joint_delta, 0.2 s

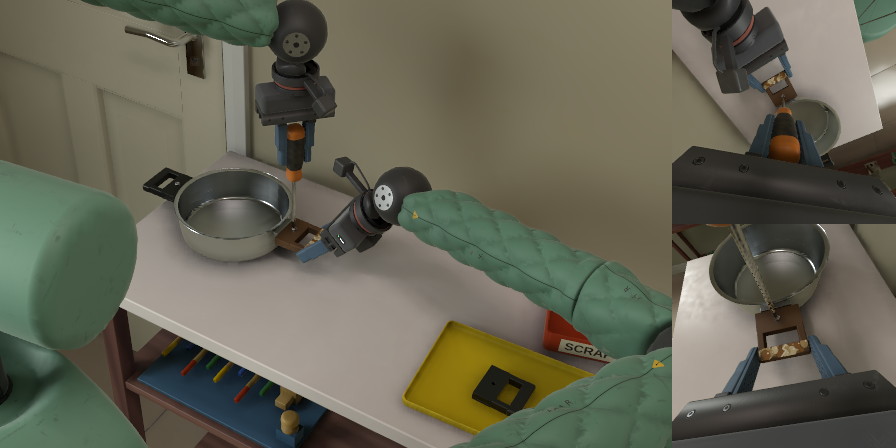R joints 89 31 -98 102 -74 42 -30, 754 106 47, -1 68 -73, 100 1 0, 66. L joints -53 144 56 106 115 -73 106, 752 152 205, 0 0 -100, -75 66 0, 28. Torso joints 545. Base. Camera -202 -455 972, 68 38 -62, 51 -86 4

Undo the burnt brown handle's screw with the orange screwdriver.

R500500500500500500500490 L475487535499480477233472 B500500500
